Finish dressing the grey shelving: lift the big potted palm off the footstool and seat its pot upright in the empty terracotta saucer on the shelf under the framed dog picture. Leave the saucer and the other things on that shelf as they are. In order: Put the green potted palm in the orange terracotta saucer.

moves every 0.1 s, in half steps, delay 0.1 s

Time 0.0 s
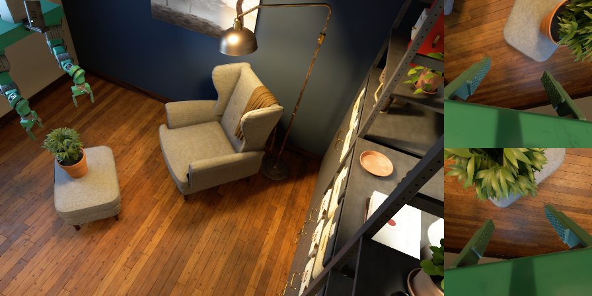C547 R235893618509600501496502400104e174863686 L293884688499600493420495441104e242849766

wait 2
R498504496499500502500
R494508491498500503500
R490514486497500505500
R484520482493500507500
R480526476492500509500
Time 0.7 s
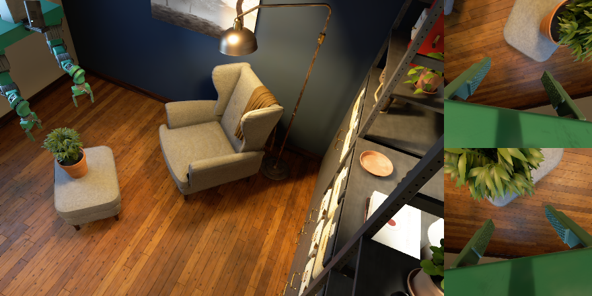C547 R233895616506600500496500400104e174864686 L293884688499600493420495441104e242849766

R477530470490500510500
R473534465488498514500e499504502
R468538459485498514500e498502503
R464542454484498516500e498504503
R462544452483496518500e499508502
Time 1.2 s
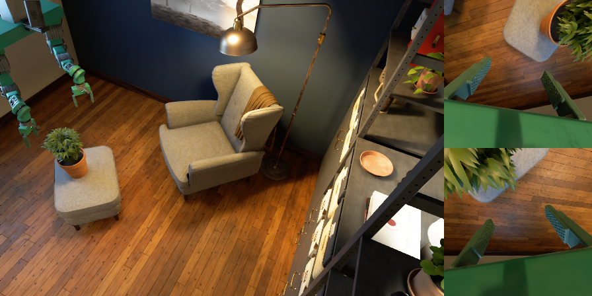C547 R226904607495599489498489401104e174865687 L293884688499600493420495441104e242849766

R460546449480496518500e498506503
R459548443479494520500
R459550440478492519500
R458550437476490520500
R458550437475490519500
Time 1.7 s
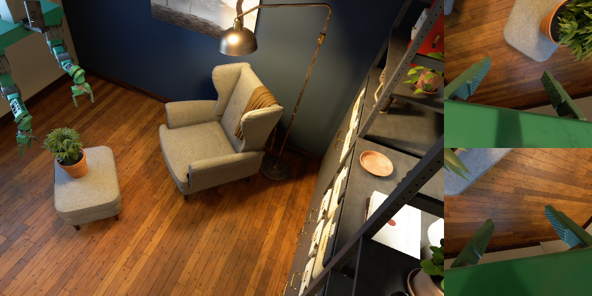C547 R216916593480594472506473404104e174867687 L293884688499600493420495441104e242849766

R461550437475486519500e498510506
R465552437475484519500e498508506
R470554438473482518500e498506506
R475554441474478516500
R484554445475476515500
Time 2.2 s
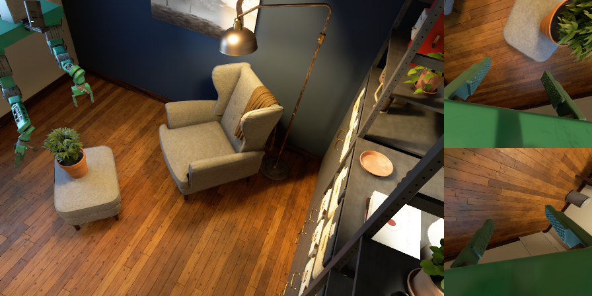C547 R207930577471582450524456414104e174870688 L293884688499600493420495441104e242849766

R491556450475474512500
R500558454476470510500
R510558461479466510500
R519554465479462510500
R530548467480456508500
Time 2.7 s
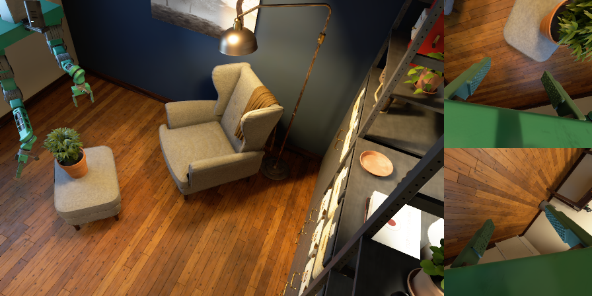C547 R207944565479567429549444433104e174874688 L293884688499600493420495441104e242849766

R541540468479450510500
R557528466478446514500
R570512465478440519500
R581498463474434524500
R587486465471430529500
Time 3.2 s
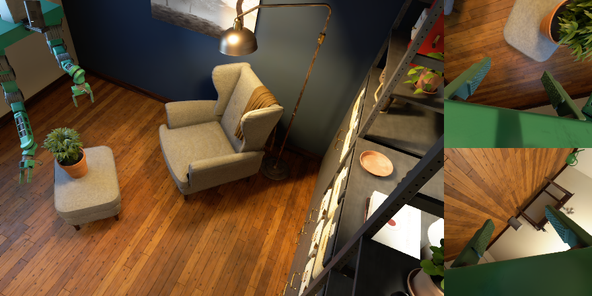C547 R220952556508551415578444474104e176877687 L293884688499600493420495441104e242849766

R594478469466428535500
R599472476463426540500
R599472486459424542500
R594476497459424542500e515506464
R588482509459426542500e514502461
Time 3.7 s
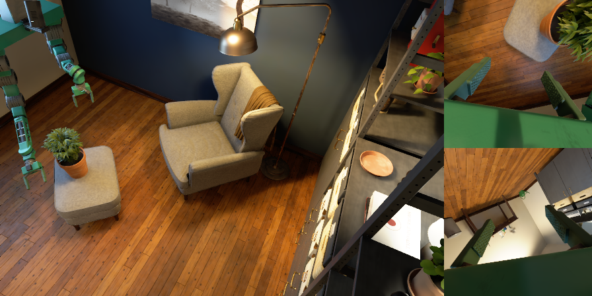C547 R244946551549534420587475542104e180880679 L293884688499600493420495441104e242849766

R579490520457428541500e514496459
R569500530459428539500
R556504538461430536500
R546512543462432535500
R532518549463432533500
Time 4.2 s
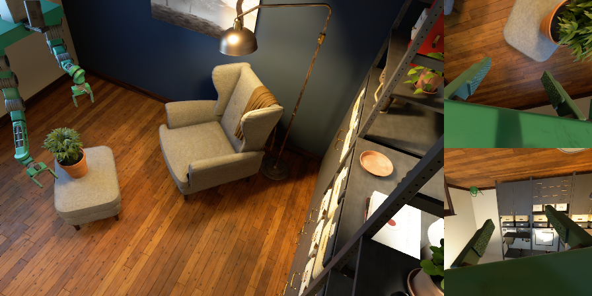C547 R262945557579533449546524586104e183880669 L293884688499600493420495441104e242849766

R521522551464434531500
R508524552469436527500
R498526552470438526500
R489526551473440522500
R482526548475444519500
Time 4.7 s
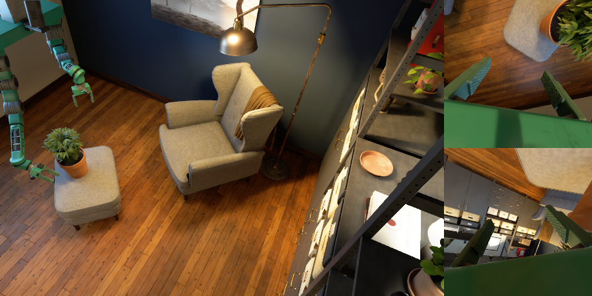C547 R265951570589544486486554583104e185878660 L293884688499600493420495441104e242849766

R474526545479446517500
R469524542482450516500
R465520537483454515500e501498477
R463518533487456513500e502498479
R462516530489460509500
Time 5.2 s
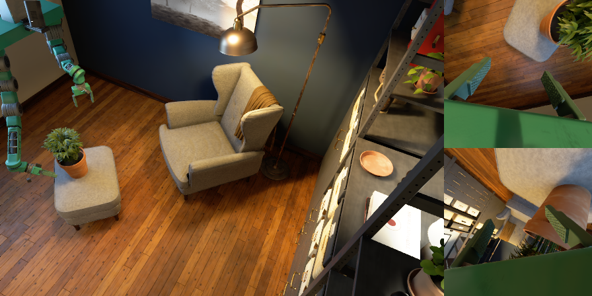C547 R257957581581556515446562557104e186877653 L293884688499600493420495441104e242849766

R464512524490464508500
R466510521493470507500
R470508519493474507500
R474508516494478505500
R479504510497482505500
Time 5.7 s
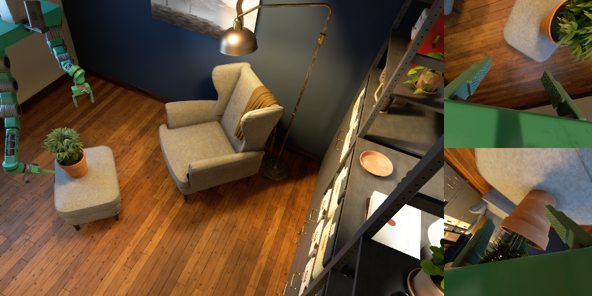C547 R248960587571563532429562534104e186876649 L293884688499600493420495441104e242849766

R484502506498488503500
R491500503499492502500
hold
hold
R500502500
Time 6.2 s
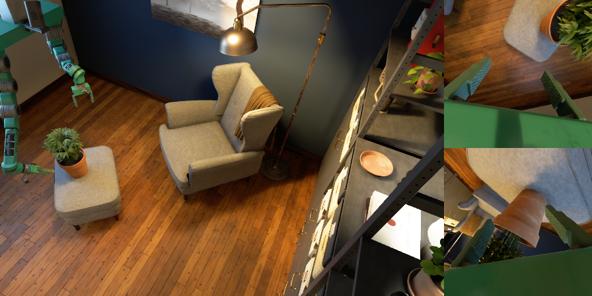C547 R245961589567565537426561528104e186875647 L293884688499600493420495441104e242849766

hold
hold
L490504510495486507500
Re500498500 L479510520492474512500e486514527
L475518522491466516500e484516530
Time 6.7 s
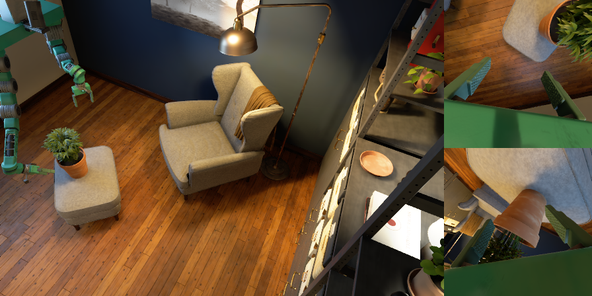C547 R246961588567565536426561528104e186875647 L292884689497600491424492436104e242849767

Re500496500 L476524517491466516500e486520527
Re500496500 L479524513491464516500e488522525
L480524508491466516500e486520524
L478526507493466517500
L478528507493466517500
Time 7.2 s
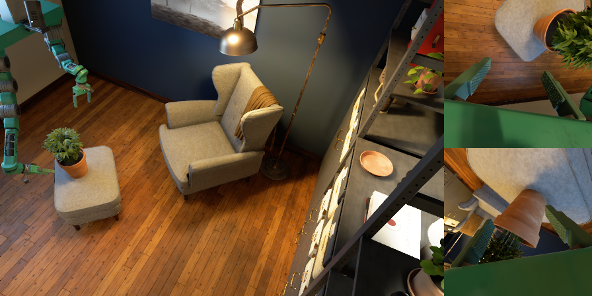C547 R245961588567565536426561528104e186875647 L286890692487597481448477418104e238854774

L479530505493466517500
L482530502494466515500
L483530500496466517500
L483530500496466517500
L483532500495466518500
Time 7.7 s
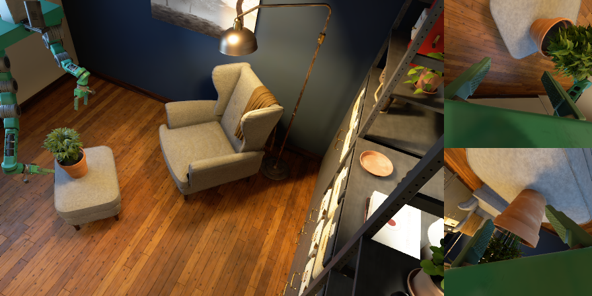C547 R245961588567565536426561528104e186875647 L281897693480594472480468408104e233857781

L484532499495466518500
L485534497496466517500
L485534494496466517500
L486536493496466517500
L488538492496466517500
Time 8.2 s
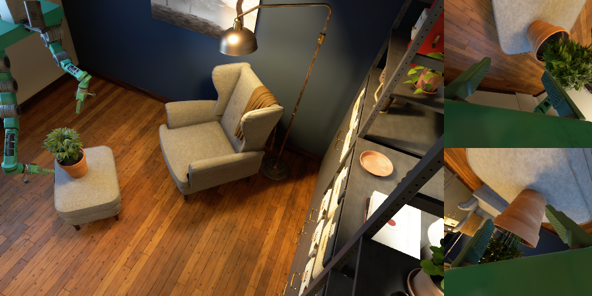C547 R245961588567565536426561528104e186875647 L277906693477589461513464408104e229859786

L487540491496464517500
L488540489496466517500
L489542488498466518500
L490544486498466518500
L490546486498466518500
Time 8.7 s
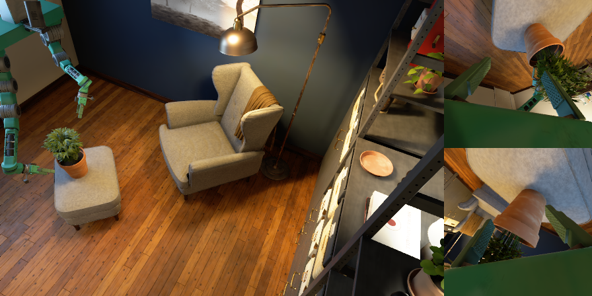C547 R245961589567565536426561528104e186875647 L274916690477584452546466418104e225862790

L490546486496466517500
L491548484496466517500
L492550483498466518500
L494548481498466518500
L495550479495466518500
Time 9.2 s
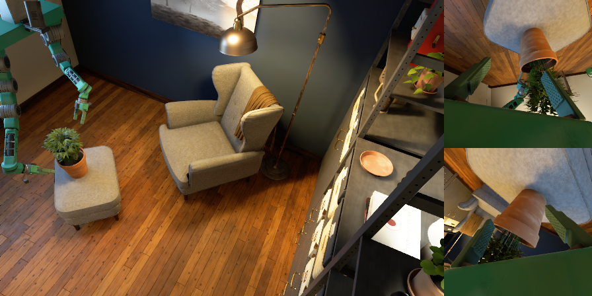C547 R245961589567565536426561528104e186875647 L272929686480580443573474437104e223864792

L494554481495464518500
L496554481496466517500
L497554479498466518500
L497556476498466518500
L497558476495466518500
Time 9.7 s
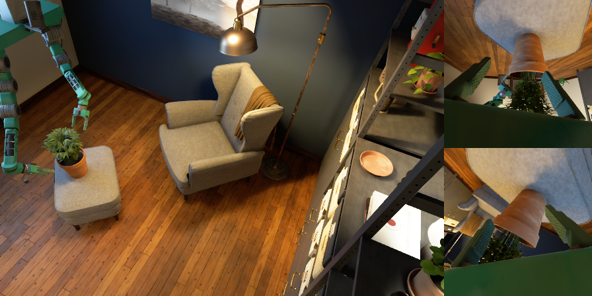C547 R245961589567565536426561528104e186875647 L271942680486575435592486463104e223867792

L497562476495466518500
L498564472496466517500
L498564467496468517500
L499542477498478511500
hold
